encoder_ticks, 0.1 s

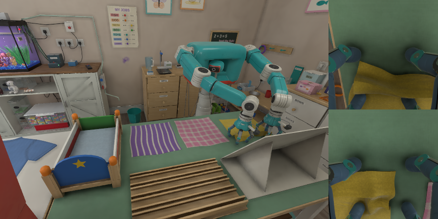R joints 78 19 -77 45 -96 77 -4, 586 -119 7, 0 0 -100, -71 -71 0, 70, tips 0 -42 123, 42 0 123, 0 42 123, -43 0 123. L joints 81 9 -76 31 -96 77 -7, 589 69 7, 1 0 -100, 70 -71 1, 69, tips 0 42 123, 42 0 123, 0 -40 123, -42 0 123. Torso joints 393. Base. Camera 1100 -691 546, -84 23 -50, 25 97 3
2937,2267,1169,2559,959,2924,2000,70,0,-42,123,42,0,123,0,42,123,-43,0,123,2966,2145,1179,2404,957,2921,1963,69,0,42,123,42,0,123,0,-40,123,-42,0,123,393,0,0,2048

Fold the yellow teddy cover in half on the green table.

2936,2265,1167,2556,956,2923,2000,70,0,-42,123,42,0,124,0,42,123,-38,0,123,2964,2148,1178,2409,955,2918,1964,70,0,42,123,42,0,123,0,-42,123,-41,0,123,393,0,0,2048
